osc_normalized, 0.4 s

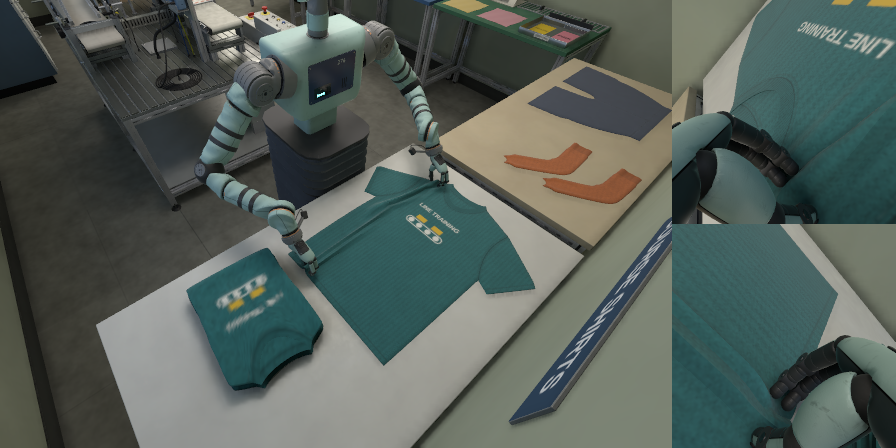R 402 -353 14, 2 0 -100, 100 0 2, 25, tips 12 21 104, 18 58 105, 4 58 105. L 400 273 13, 2 0 -100, -100 0 -2, 26, tips 13 -20 104, 18 -58 105, 3 -58 105. Base. Camera 884 -634 928, -48 39 -78, 63 78 0

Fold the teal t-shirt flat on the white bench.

[0.000, 0.000, 0.000, 0.000, 0.000, 0.000, 1.00, 0.016, 0.168, -0.065, 0.001, -0.111, -0.036, 0.000, -0.059, -0.020, 0.000, 0.000, 0.000, 0.000, 0.000, 0.000, 1.00, 0.019, -0.192, -0.068, -0.010, 0.114, -0.043, 0.001, 0.059, -0.024, 0.000, 0.000, 0.000]
